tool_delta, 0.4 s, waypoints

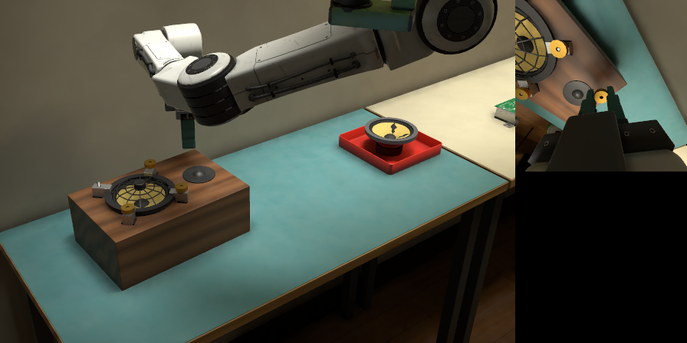R -151 673 1263, 0 100 0, -13 0 99, 23. Base. Camera 1650, 0 51 86, 100 0 0

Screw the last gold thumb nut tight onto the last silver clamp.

R578453485500500415490 B500500500
